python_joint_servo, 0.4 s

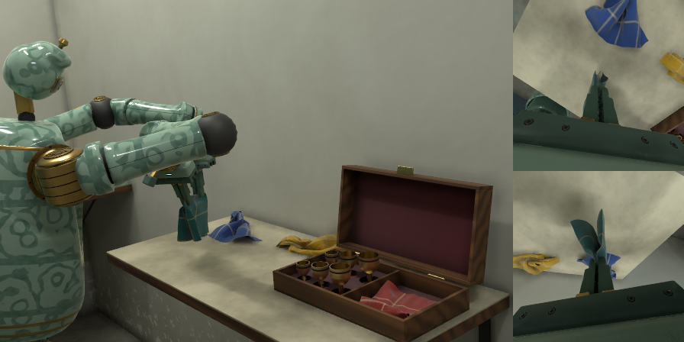R joints 112 27 -97 121 100 -89 92, 468 -36 173, 38 18 -91, -51 86 -5, 2. L joints 114 9 -100 81 132 -100 -49, 532 5 175, 5 0 -100, 50 -86 3, 4. Torso joints 262. Base. Camera -330 -1466 586, 57 79 -21, 80 -60 -8
right.servo_j([1.949, 0.480, -1.691, 2.118, 1.738, -1.560, 1.613])
right.gripper.move(0.002)
left.servo_j([1.985, 0.162, -1.747, 1.407, 2.303, -1.748, -0.858])
left.gripper.move(0.004)
torso.move(0.262)
base.move(0.000, 0.000, 0.000)

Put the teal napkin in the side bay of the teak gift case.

right.servo_j([1.906, 0.566, -1.625, 2.107, 1.752, -1.522, 1.297])
right.gripper.move(0.000)
left.servo_j([2.030, 0.156, -1.775, 1.405, 2.317, -1.717, -0.678])
left.gripper.move(0.007)
